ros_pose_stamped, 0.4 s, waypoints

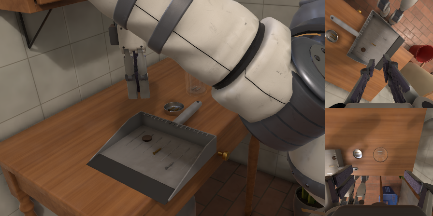R 469 -291 258, 0 0 -100, 0 -100 0, 120. L 385 89 199, 0 1 -100, -59 81 1, 22. Camera -41 544 479, 55 -69 -47, -80 -60 -6
right_pose: {position: {x: 0.4695, y: -0.2914, z: 0.2580}, orientation: {x: 1.000, y: 0.000, z: 0.001, w: 0.000}}
right_gripper: {position: 0.1200}
left_pose: {position: {x: 0.3851, y: 0.0892, z: 0.1988}, orientation: {x: 0.308, y: -0.951, z: -0.004, w: 0.000}}
left_gripper: {position: 0.0218}

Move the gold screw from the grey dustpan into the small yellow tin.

right_pose: {position: {x: 0.4695, y: -0.2913, z: 0.2579}, orientation: {x: 1.000, y: 0.000, z: 0.001, w: 0.000}}
left_pose: {position: {x: 0.3819, y: 0.0675, z: 0.1156}, orientation: {x: 0.518, y: -0.855, z: -0.001, w: 0.000}}
